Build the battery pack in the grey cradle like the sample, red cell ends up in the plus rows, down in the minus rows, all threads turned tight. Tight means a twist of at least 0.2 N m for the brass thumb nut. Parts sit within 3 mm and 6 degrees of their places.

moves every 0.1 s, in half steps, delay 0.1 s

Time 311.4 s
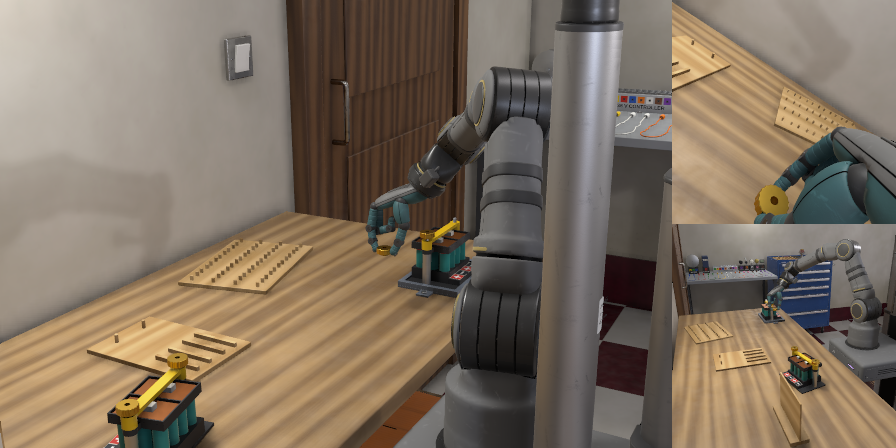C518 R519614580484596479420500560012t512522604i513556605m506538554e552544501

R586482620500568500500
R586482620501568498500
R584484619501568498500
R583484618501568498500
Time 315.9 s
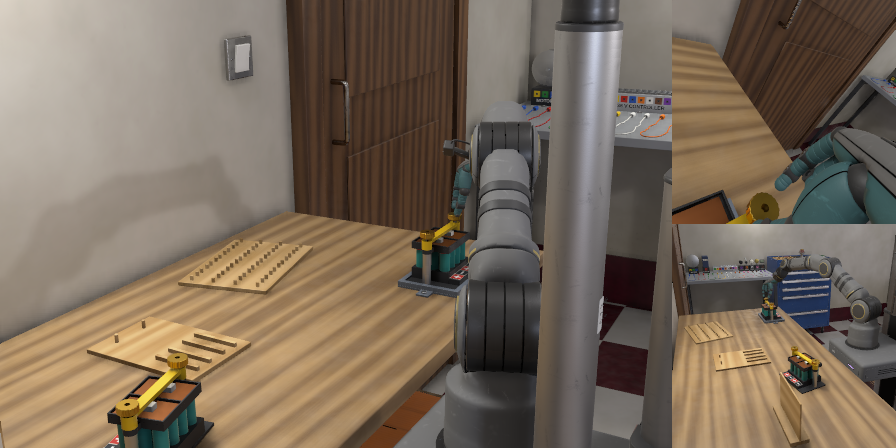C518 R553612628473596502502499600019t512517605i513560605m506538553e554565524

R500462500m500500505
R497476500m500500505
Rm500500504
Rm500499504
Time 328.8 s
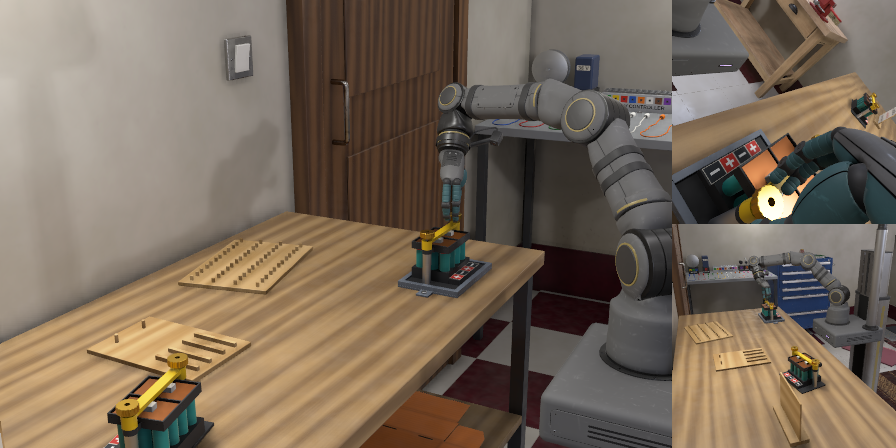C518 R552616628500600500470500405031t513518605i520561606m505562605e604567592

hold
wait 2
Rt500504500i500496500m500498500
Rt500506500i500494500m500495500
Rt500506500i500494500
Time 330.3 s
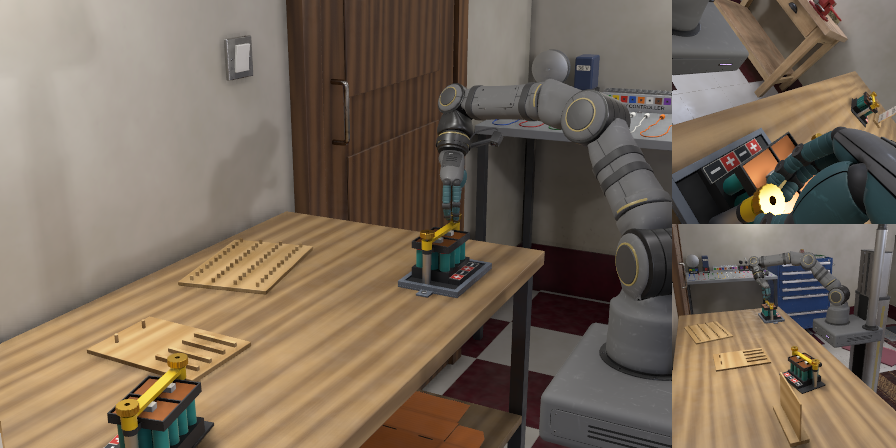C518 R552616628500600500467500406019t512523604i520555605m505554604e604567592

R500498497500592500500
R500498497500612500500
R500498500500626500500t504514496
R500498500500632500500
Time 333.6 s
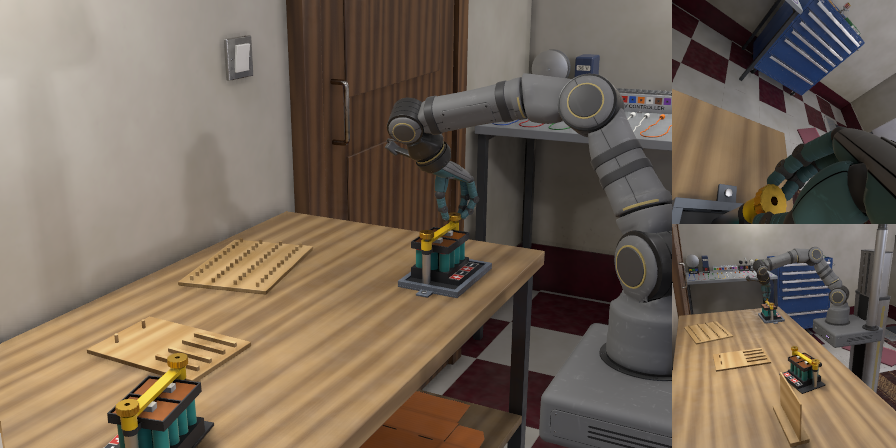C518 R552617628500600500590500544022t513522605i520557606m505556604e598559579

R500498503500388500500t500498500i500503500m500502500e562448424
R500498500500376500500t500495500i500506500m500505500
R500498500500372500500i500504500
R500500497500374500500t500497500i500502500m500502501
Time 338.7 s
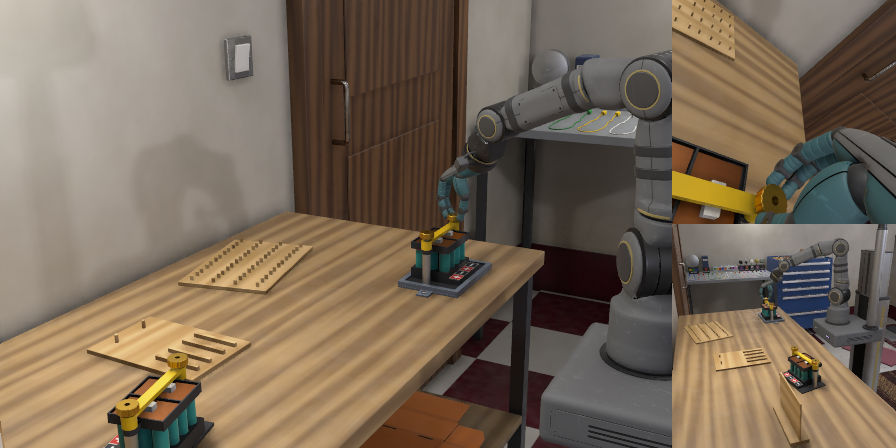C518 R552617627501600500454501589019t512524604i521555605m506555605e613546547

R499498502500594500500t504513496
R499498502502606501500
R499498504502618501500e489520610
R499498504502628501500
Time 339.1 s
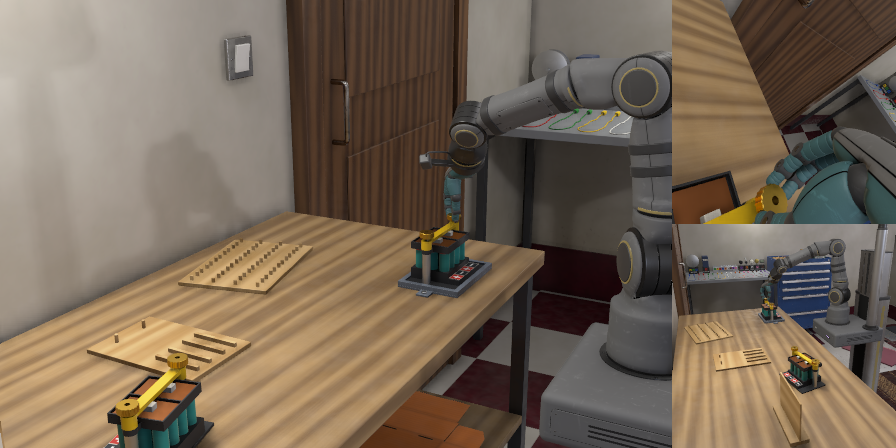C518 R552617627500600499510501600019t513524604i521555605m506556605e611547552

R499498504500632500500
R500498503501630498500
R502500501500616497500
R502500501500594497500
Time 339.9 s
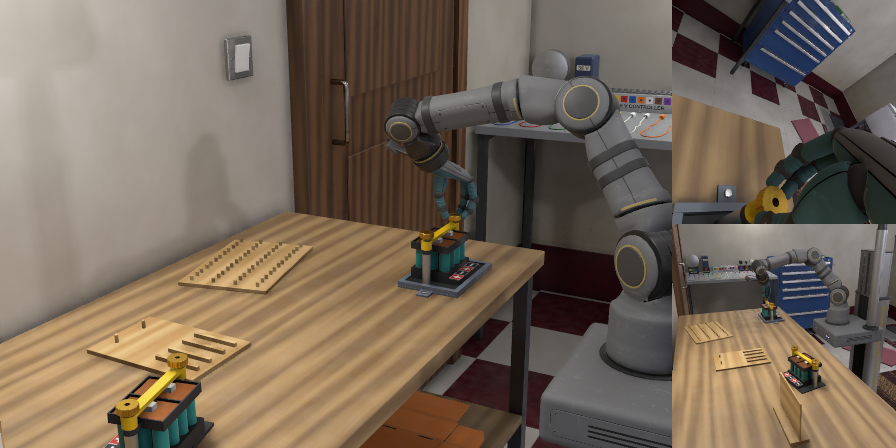C518 R552617628500600501595500533019t513524604i521554605m506556605e597560580

hold
R503500500498484499500t502507498i499497499m500497499e513494498
R503500500498462499500t499500500i500499500m500500501
R503500500500432500500t500499500i500501500m500501500
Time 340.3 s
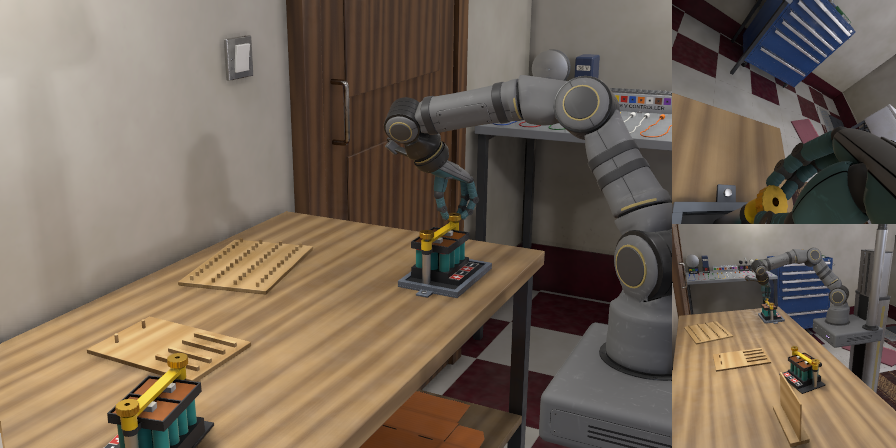C518 R552617628500600500594500534019t513524604i521555605m506556605e597560580

R500498500500408500500t499499500i500502500m500502500
R501498498500386500500t499499500i500503500m500503500
R501498498500374500500t499498500i500503500m500503500
R501500498498370499500t500497500i500503500m500503500
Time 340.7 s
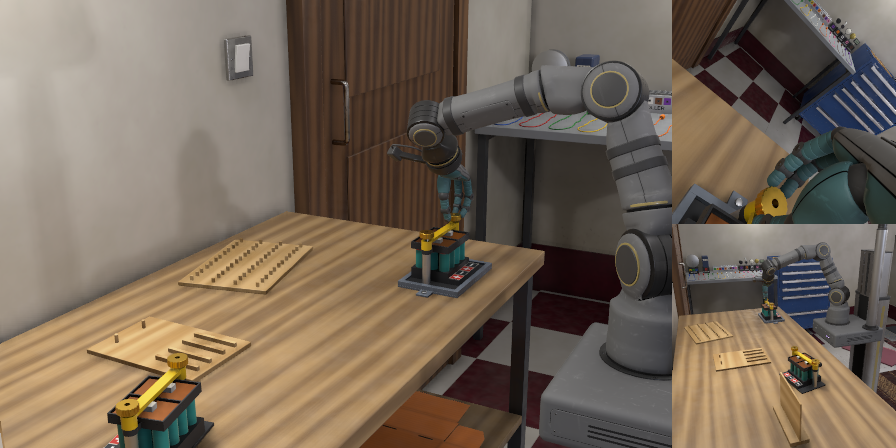C518 R552616628500600500559500581024t513521604i521557605m506558605e605553572

R501502498498374499500
R500500500500384500500i500502500
R499498502500398503500t500499500
R499496504500408503500
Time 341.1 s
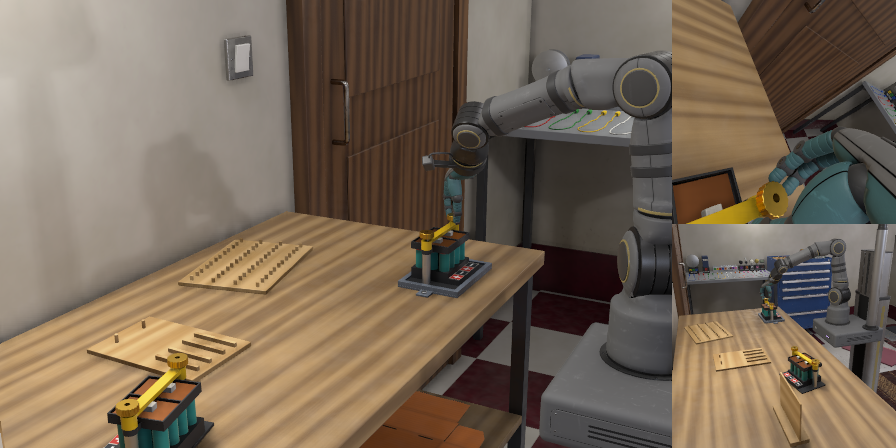C518 R553617627501600499497501600029t513519604i521559605m506561605e611547551

R499496504502416501500i499501500
R499498504502420501500
R500500503502420501500
R499500502500414500500
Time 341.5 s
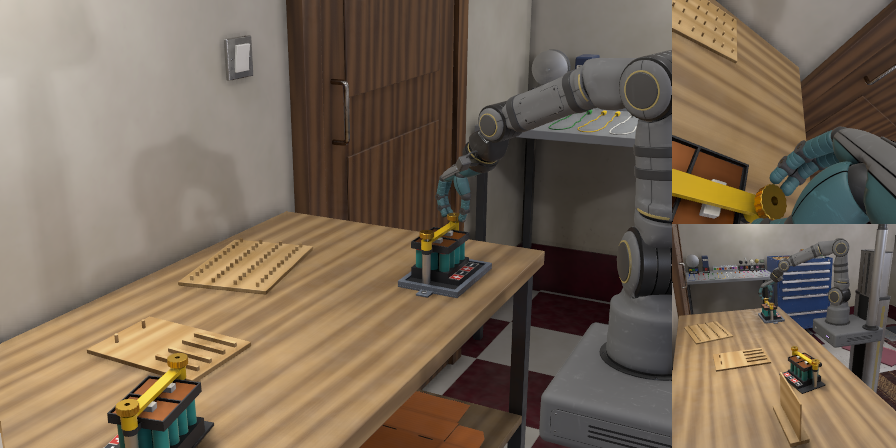C518 R552617627500600500442500582030t513518604i520561605m506561605e612546546

R499500502500404500500
R497500500500390500500
R499500502502378501500
R499500502502370501500e509526609
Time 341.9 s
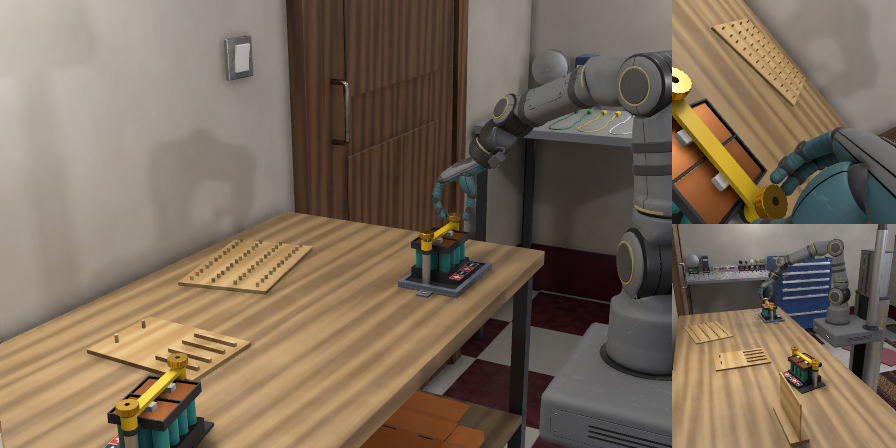C518 R552617627501600499407501536030t513518604i520561605m506561605e613547554

R500500503502368501500
R500500503500366500500
R502500501500368500500
R500500500498370499500
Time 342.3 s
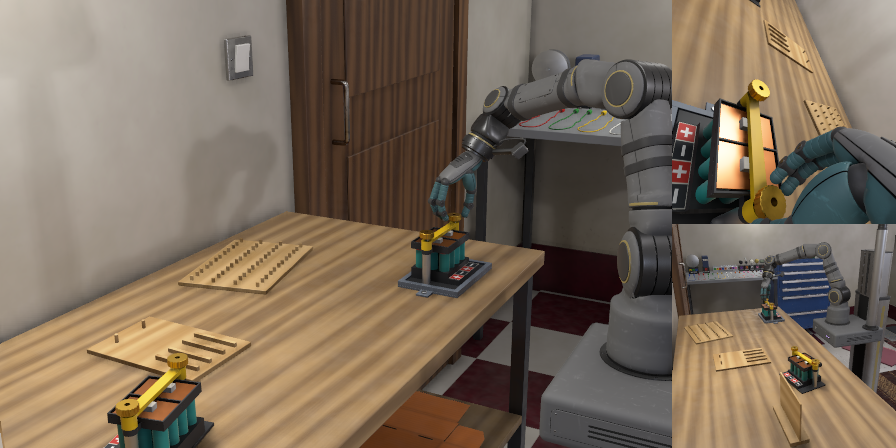C518 R552616628500600501409500458030t513518604i520561605m506561605e614552573

R500500500498378499500
R500500500498398499500
R500500500500422500500
R500500500500454500500
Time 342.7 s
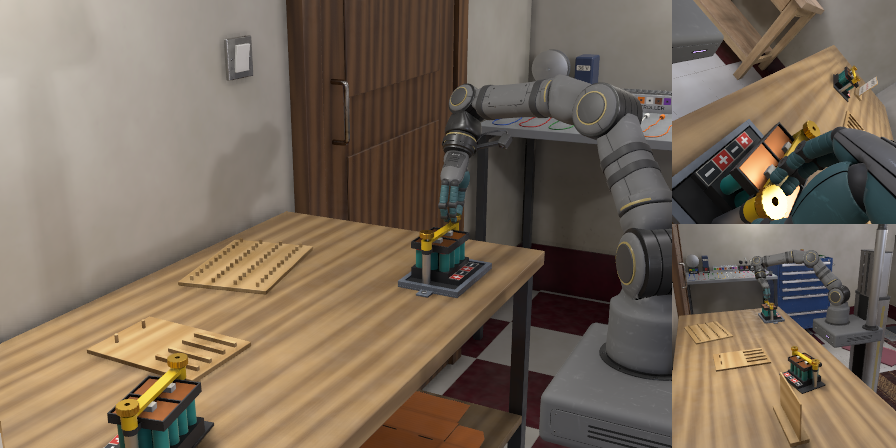C518 R552617628500600500453500412030t513518604i520561605m506561605e608564590

R500498500500478500500
hold
hold
R498500499
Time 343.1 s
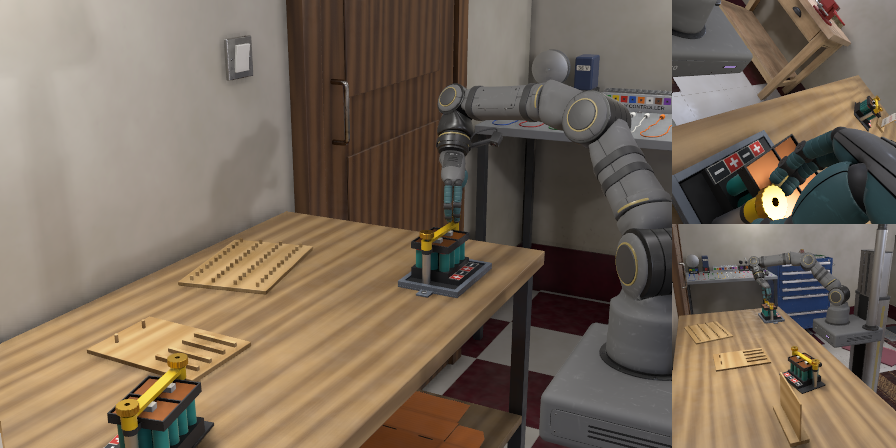C518 R552616628500600500472500404030t513518604i520561605m506561605e605568592

Rt500503500i500498500m500497500
Rt500505500i500496500m500495500
Rm500495500
Rt500504500i500496500m500496500
Rt500501500i500501500m500499500
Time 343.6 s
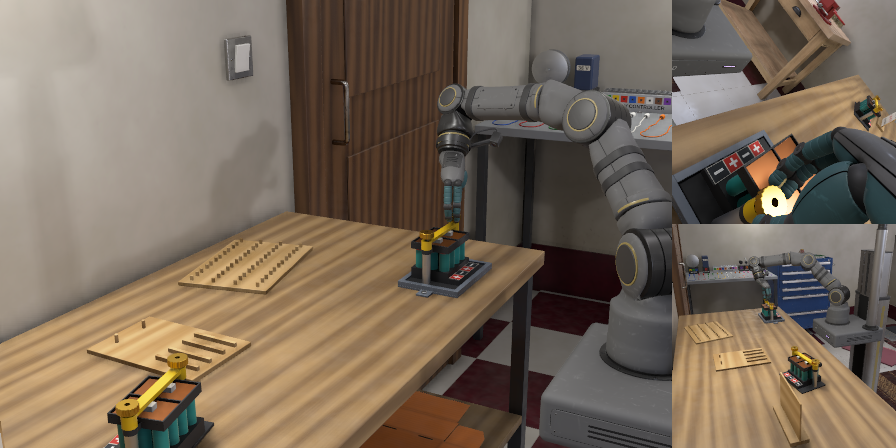C518 R552617628500600500472500404023t513521605i520557605m506556605e605568592

Rt500505499i500499500m500498499
Rt500510497i500497499m499496498
Rt501511497i500495499m499495498
R500500500500502500500t501512497i500495499m500494498
R500498500500516500500
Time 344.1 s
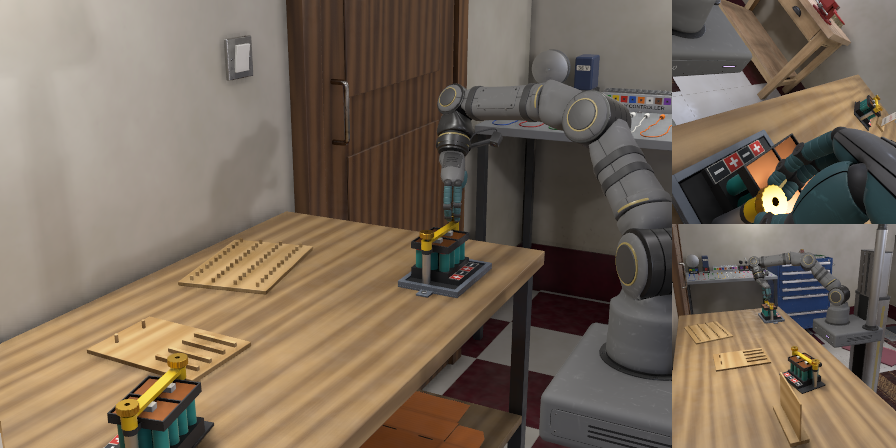C518 R552617628500600500472500404020t513523604i520556605m505556605e605568592

R500498500500536500500i499496499m500494498
R500498500500566500500
R500498500500590500500
R500498500500610500500
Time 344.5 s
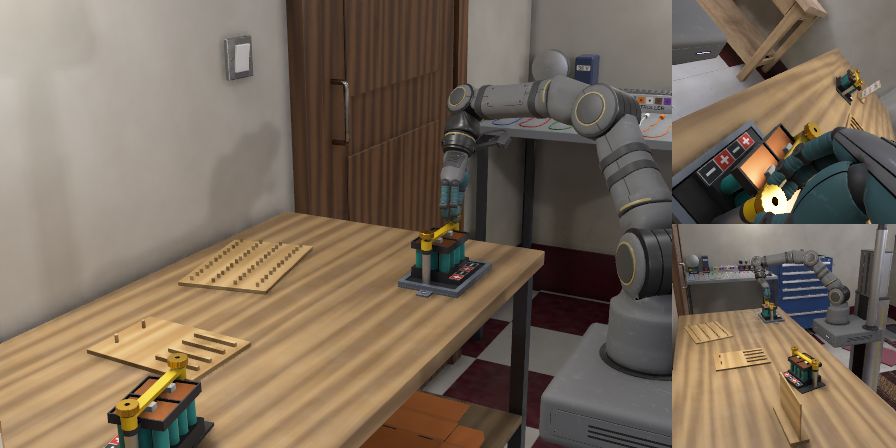C518 R552617628500600500449500414019t513523604i520555605m505555605e608565590

R500498500500622500500t501509497m500495498
R500498500500628500500t501508498i500497500m500496499
R500498500500630500500
R499498502502630501500t501510497i499497499m500495498
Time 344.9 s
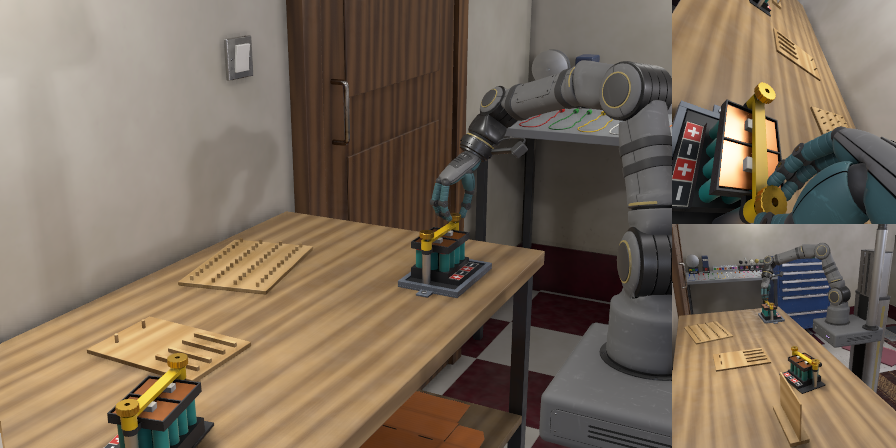C518 R552617627501600500404501471020t513523604i520556605m505555605e614553575

R499500502502630501500t501512497i499496499m500494498
R500500500502624501500t502513496i499495498m500493497
R500498500502614501500t501509498i499497499m500495498
R499498502500600500500t501510498i499496499
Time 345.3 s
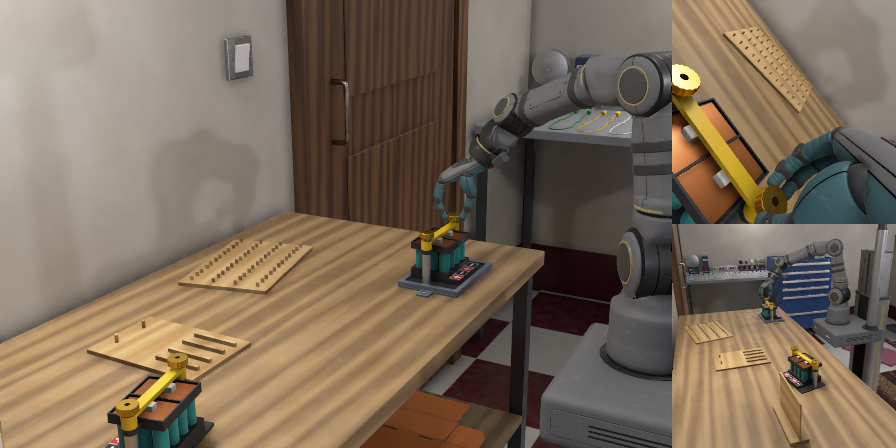C518 R552617627501600500407501538019t513524604i520555605m506555605e614547555

R499498502500590500500t501511498m499494498
R499498502500582500500t501509498
R499498502500578500500t501508498i500496499m499495498
R499500502499580502500
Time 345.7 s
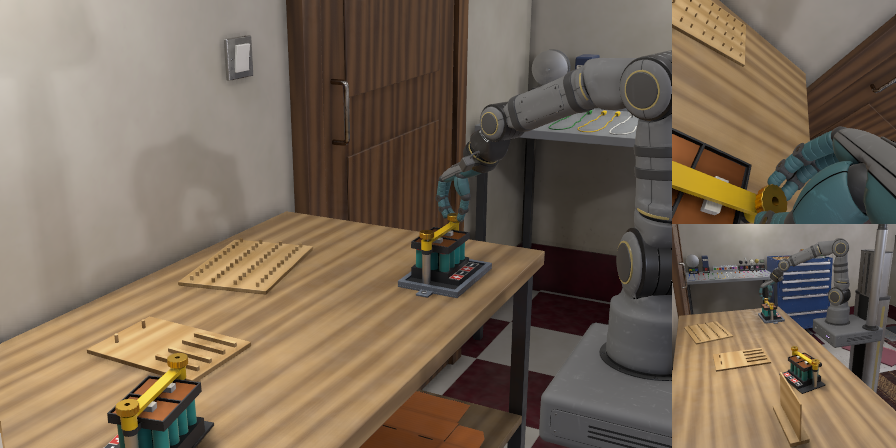C518 R552617627501600500447501585019t513524604i520556605m505556605e613546547

R499500502500584500500
R500500500500596500500i499496499
R500498503503606500500t502510497i499495499m500494498e497510582
R500498503502618501500t502511497m500493498
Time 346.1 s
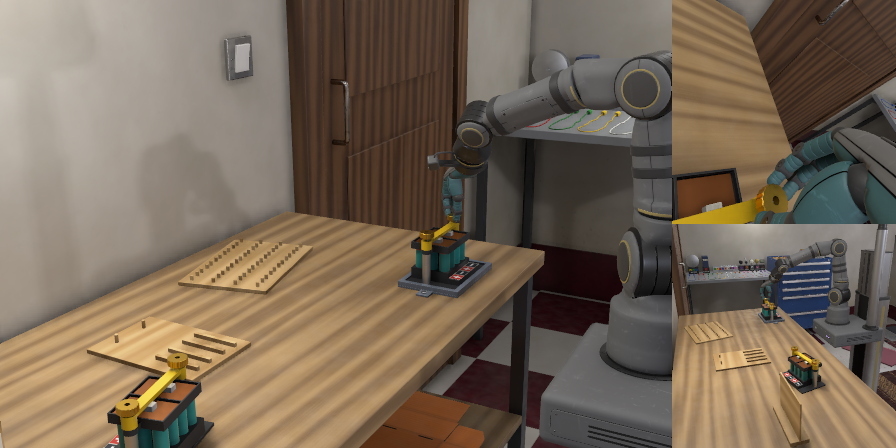C518 R552617627501600499496501600019t513524604i520556605m505556605e611546550

R502498504502626501500i499494499m500492498
R500498503500626500500i499494498
R500500503501620498500
R502500501500602497500t501512496m500494497
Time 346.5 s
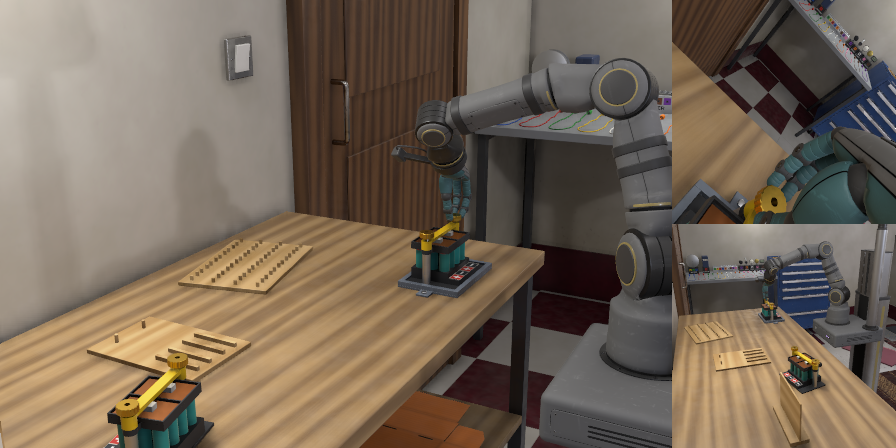C518 R552617627499600499557501582019t513523604i520555605m505555605e608551569

R500500500500580497500e455542554
R500500500498548499500
R500500500500522500500
R503498500500506500500t501508498i499497500m500496499
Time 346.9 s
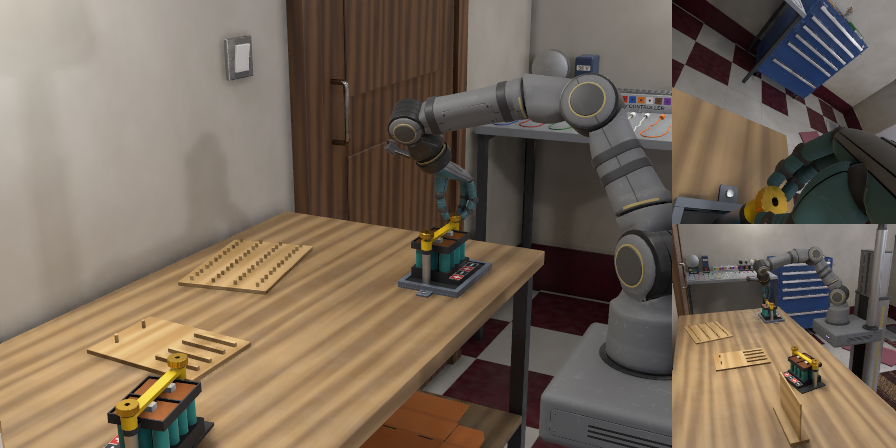C518 R552617628500600500591500541019t513524604i520555605m505555605e599559580

hold
Ri499497499
hold
R500500500500498500500t501507499i500498499m500497499
R500500500500484500500t500502499i500499500m500499499
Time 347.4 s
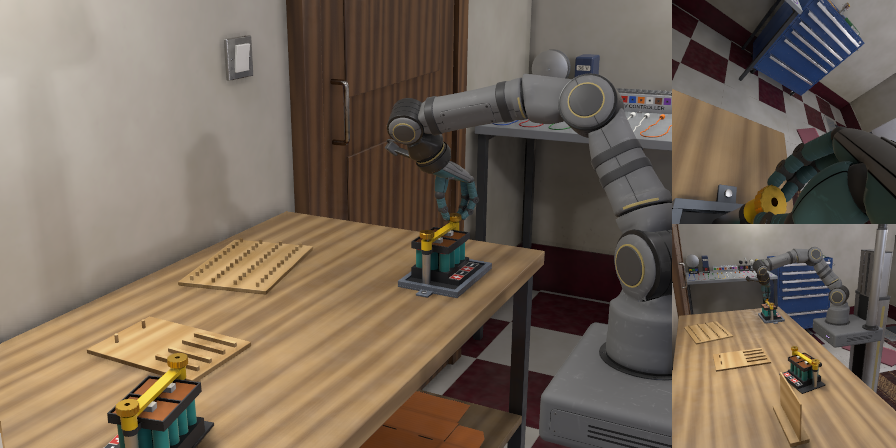C518 R552617628500600500591500540020t513523604i520555605m505555605e599559580

R500500500500464500500t500499500i500501501m500501500
R500500500500434500500m500501500
R499498502500410500500t500498500i500502500m500502500
R499498502500388500500t500498500i500503500m500503500e560450417
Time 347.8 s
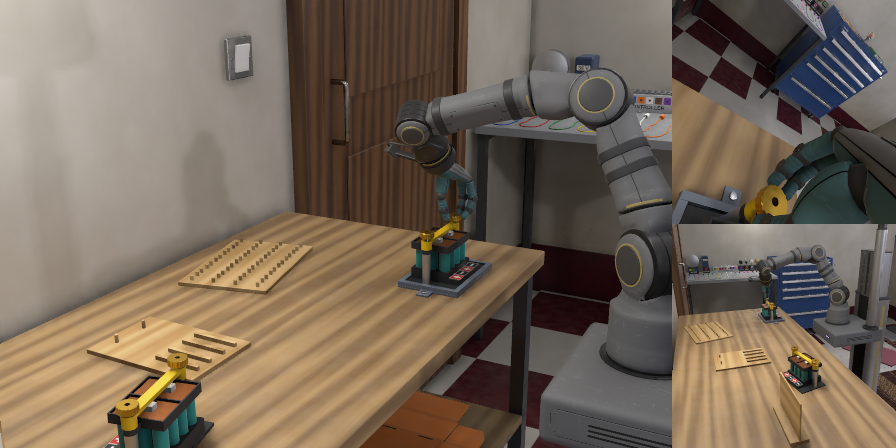C518 R552617628500600500578500562023t513521604i520557606m505556605e602556577

R500498500500378500500t500496500i500504500m500504500
R501500498500376500500
R500500497499380502500
R500500500499392502500
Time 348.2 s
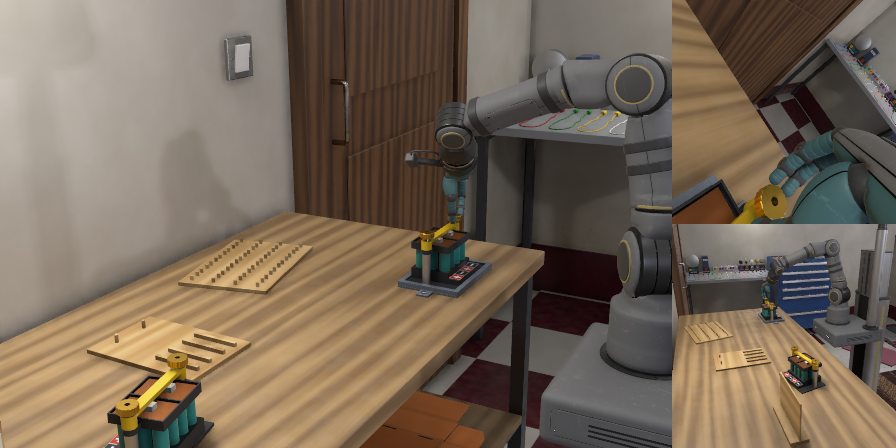C518 R552617627500600500518500598030t513518604i520560606m505560605e611548560

R499498504502404501500t499500500
R498496506502414501500
R498496506502418501500
R499498504502420501500
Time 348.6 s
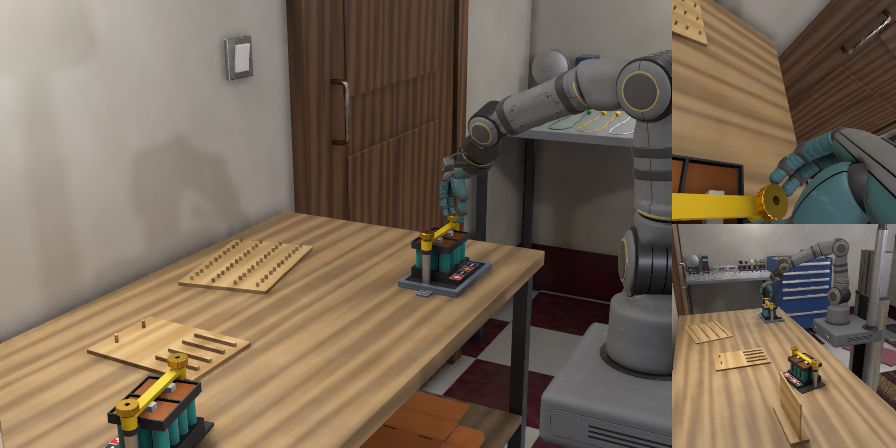C518 R552617627500600499467501594030t513517604i520561606m505561605e611546546

R500498503502420501500
R499500502500414500500
R499500502500404500500
R497500500500390500500
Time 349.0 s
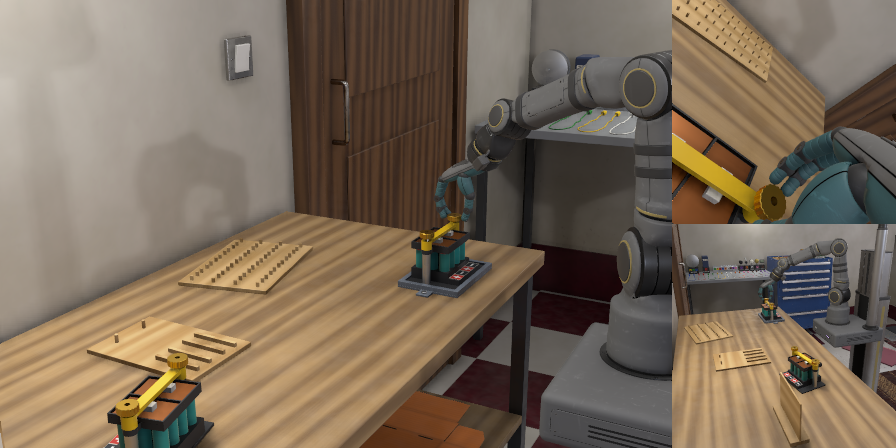C518 R553617627501600500422501563030t512518604i520561606m505561605e613546549

R497500500502378501500
R499500502502370501500
R500500503500368500500e508540621
R500500503500368500500
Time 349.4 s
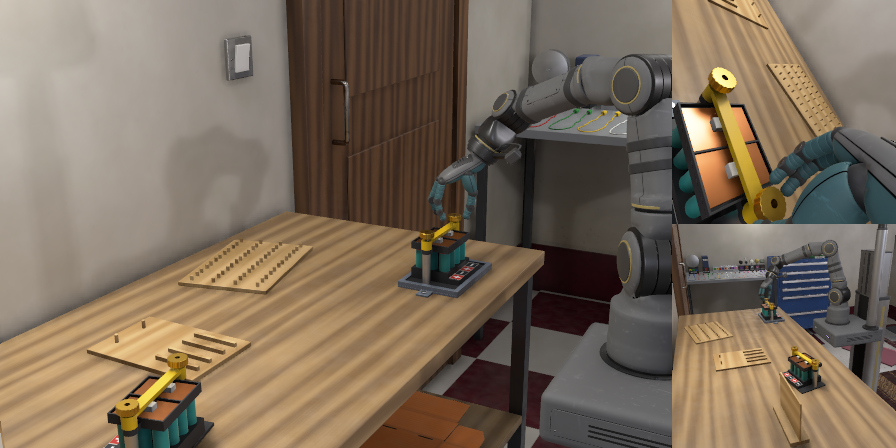C518 R552617627500600500400500495030t512518604i520561606m505561605e614548563

R502500501500370500500
R500500500500374500500
R500500500498380499500
R500500500498400499500
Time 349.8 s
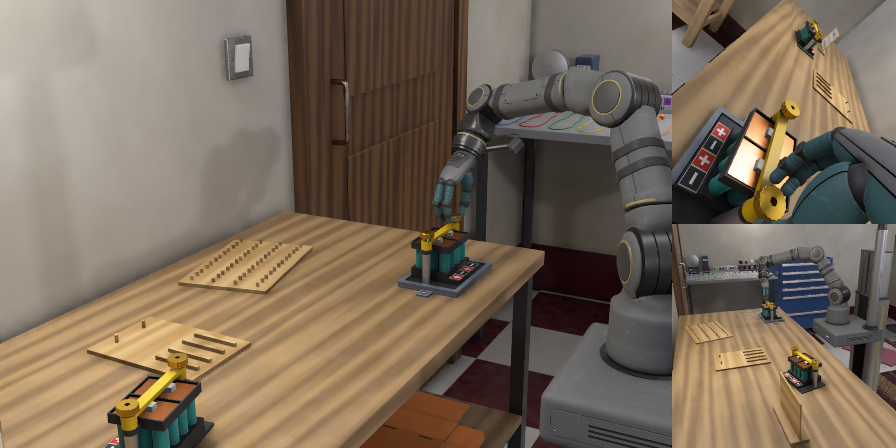C518 R552617628500600501426500432030t512518604i520561606m505561605e613558583

R500500500498422499500
R500500500500454500500
hold
hold
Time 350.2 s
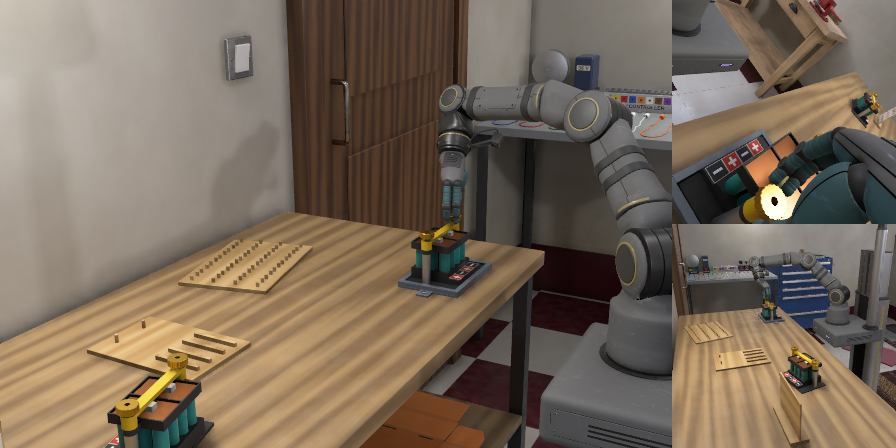C518 R552617628500600500471500404030t512518604i520561606m505561605e606568592

hold
Rt500503500i500496500m500497500
Rt500505500i500494500m500495500
Ri500494500
Rt500504500m500496500
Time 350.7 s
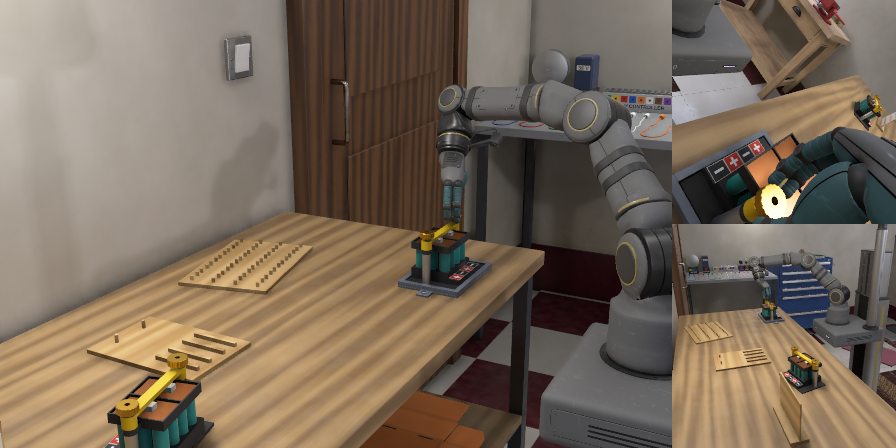C518 R552617628500600500472500404024t513521604i520557606m505557605e605568593

Rt500501499i500497499m500499499
Rt501506499i500495499m500497499
Rt501511497i499493498m500495498
Rt501512497i499493498
R500498500500502500500t501513497i499491498m500494498
R500498500500516500500
R500498500500536500500t501508498i499494498m500496499
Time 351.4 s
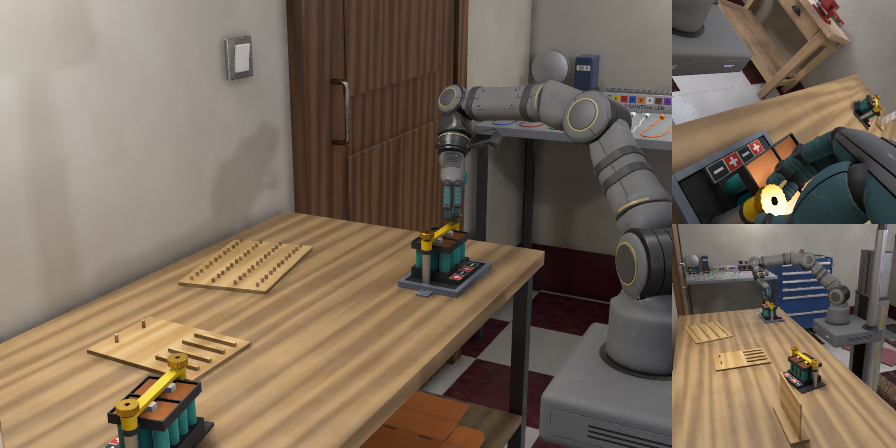C518 R552617628500600500471500404019t512523604i520555606m505555605e605568593

R500498500500566500500
R500498500500590500500t502508498m500497499
R500498500500610500500
R500498500500622500500
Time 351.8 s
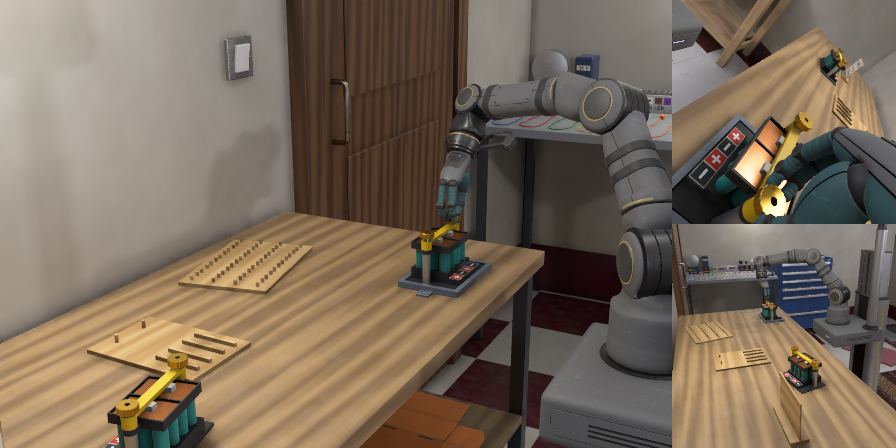C518 R552617628500600500435500424020t512522604i520554605m505554605e610562588

R500498500500628500500
R500498500500630500500t503511498
R500498500502630501500t503512497i499494498m500496498
R500498500502630501500t504513496i499493498m500495498
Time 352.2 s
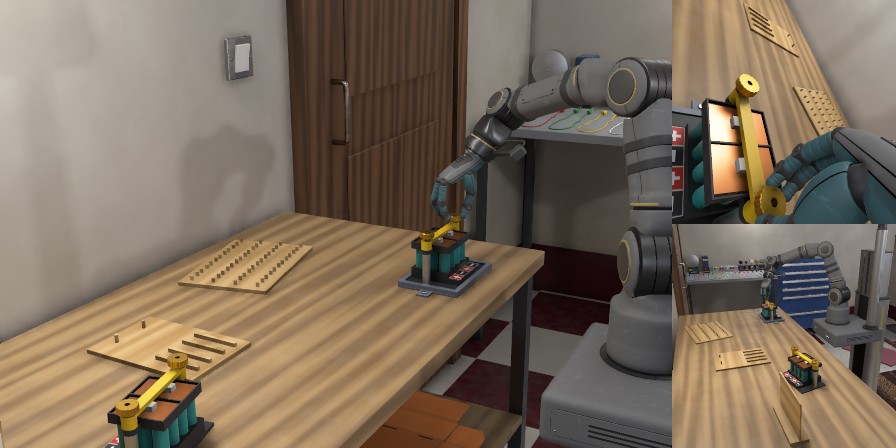C518 R552617627501600500402501480019t512522604i520554605m505555605e615551570

R500498500502624501500t504513496
R499498502500616500500
R499498502500600500500t503512497
R497498500502588501500
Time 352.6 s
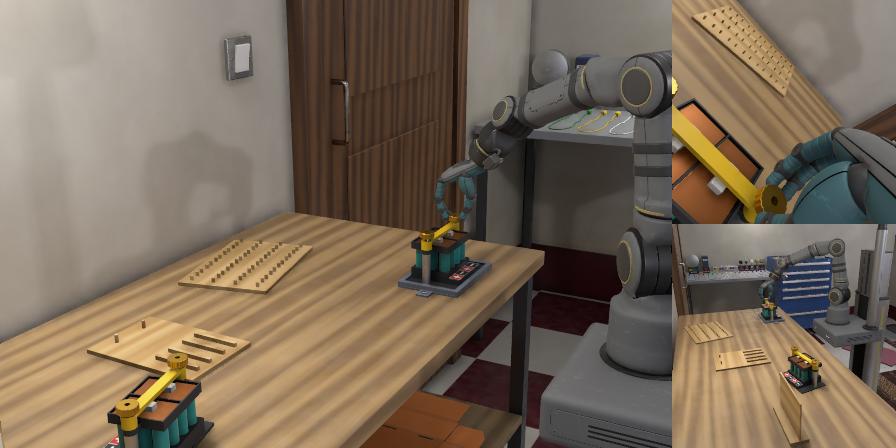C518 R553617627500600500416501554019t513523604i521554605m505555605e613546552

R497498500502580501500
R497498500500578500500
R497500500498578499500
R497500500498584499500
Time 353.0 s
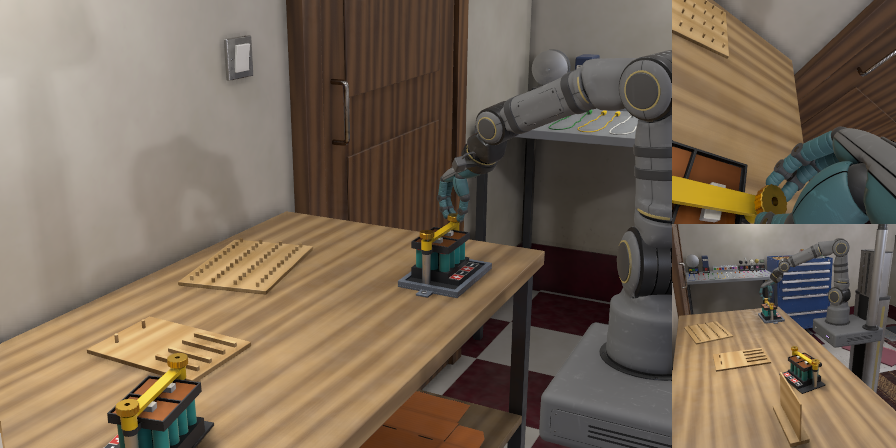C518 R553617627500600500458500591019t513523604i521554605m505555605e612546546

R499500502500594500500
R499498502500604500500e500510588
R499498502503616500500
R500496503501624498500
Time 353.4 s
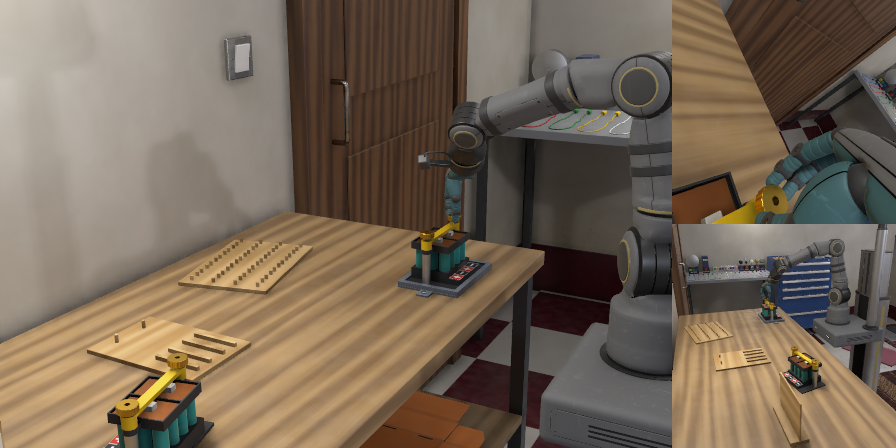C518 R552617627500600499505501600018t513524604i521555605m505555605e611547553

R499498502501628498500
R499500502500622497500
R500500500500604497500
R500500500500580497500
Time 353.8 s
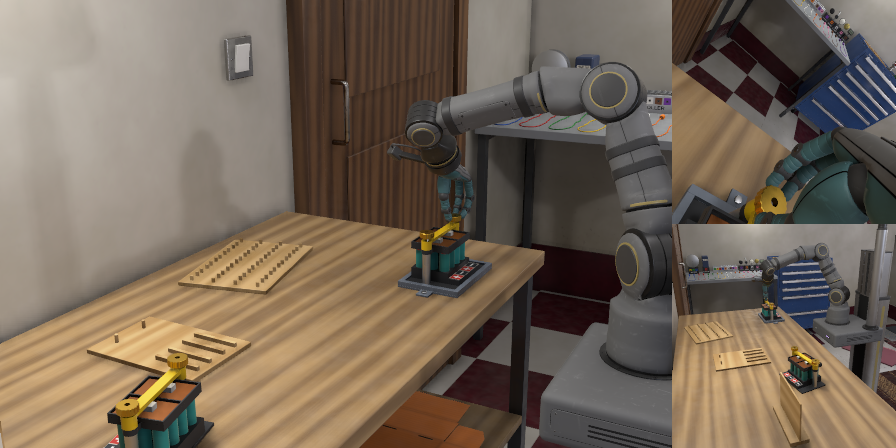C518 R552617628499600500576501564019t513523604i521554605m505555605e605554574

R500500500498548499500
hold
R502498501498506499500
hold
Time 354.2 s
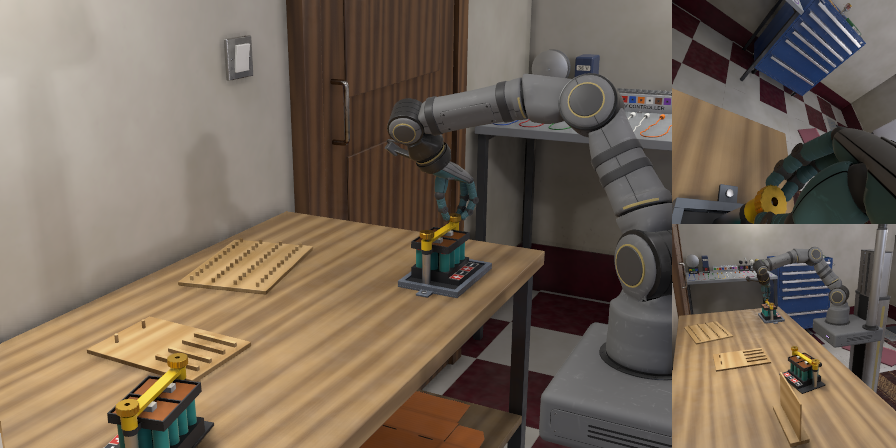C518 R552617628500600500591500541019t513523604i521554605m505555605e599559580

hold
R501500498500484500500t503509498i498494499m500496499e514494496
R501500498500464500500t501503500i499498500m500499500
R501500498500434500500t500499500i500501500m500501500
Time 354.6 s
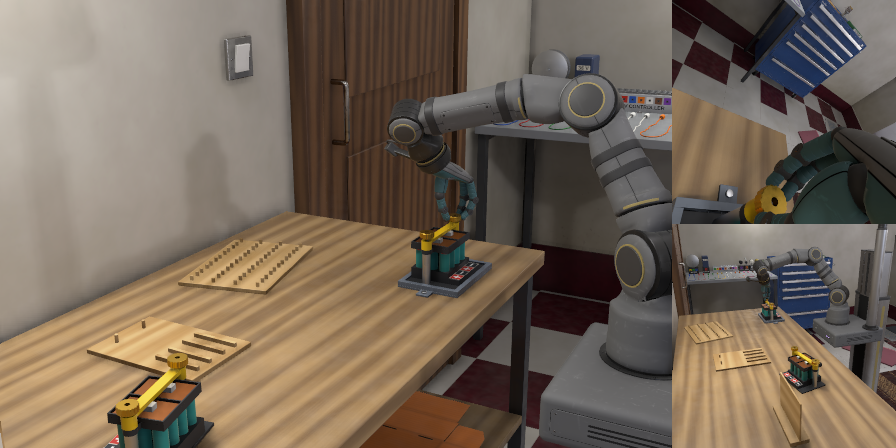C518 R552617628500600500590500545019t513523604i520555605m505555605e599559580

R500498500500410500500t499499500m500502500
R500498500500388500500t499499500i500502500m500502500
R500498500500378500500t499498500i500502500m500503500
R500500500500376500500t499496500i500504500m500504500
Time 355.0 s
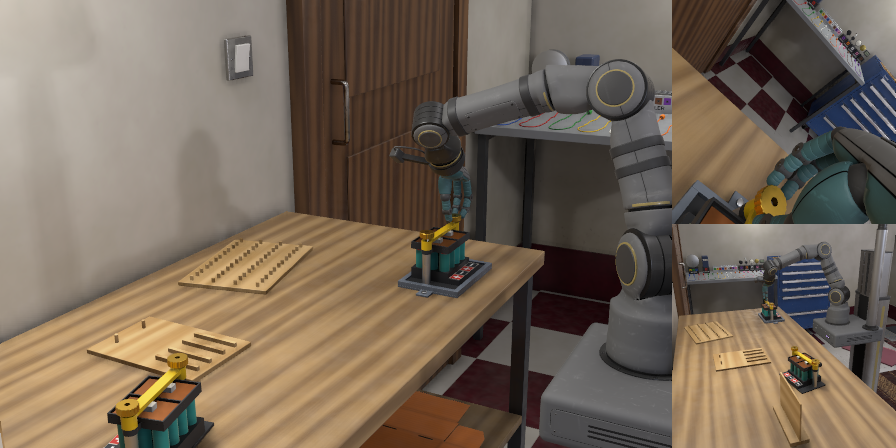C518 R552617628500600500553500585023t513521605i521557606m505557605e607552571

R500502500499380502500m500503500
R499500502499390502500t500498500
R500498503502402501500
R499496504503414503500m500501500
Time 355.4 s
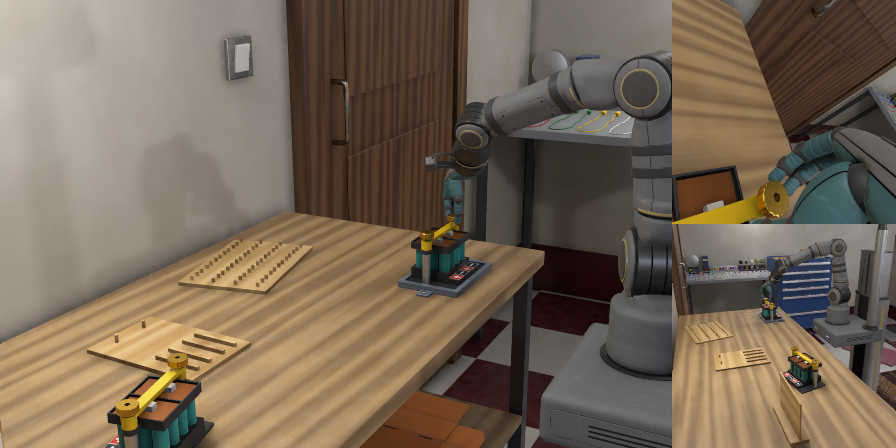C518 R553617627501600499493501600030t513518604i521560606m505560605e611547550

R499496504502420501500i499501500
R499496504502422501500
R497498503500420500500
R499500502500412500500
